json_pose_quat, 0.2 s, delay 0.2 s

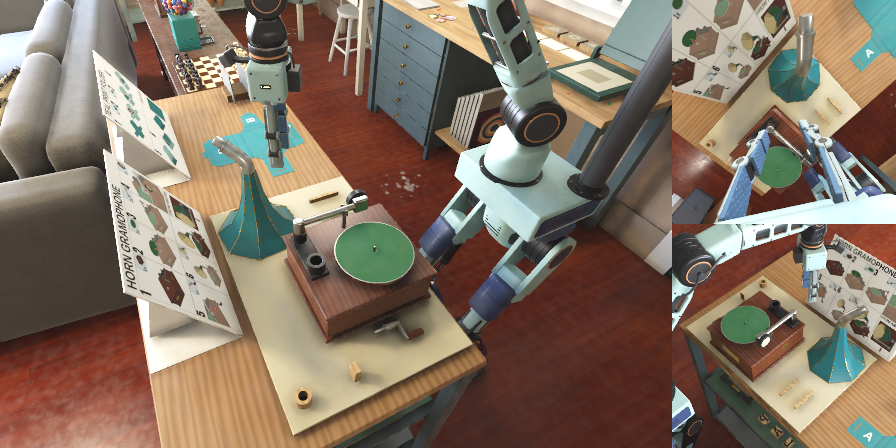R 571 -130 330, 0 0 -100, -52 -86 0, 54. Base. Camera 767 506 794, -32 -62 -72, -90 44 1
{"arm": {"position": [0.571, -0.130, 0.330], "rotation": [0.001, -0.963, 0.269, 0.001], "gripper": 0.054}, "base": [0.000, 0.000, 0.000]}

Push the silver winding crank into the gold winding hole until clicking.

{"arm": {"position": [0.524, -0.024, 0.318], "rotation": [0.001, -0.981, 0.193, 0.004]}}
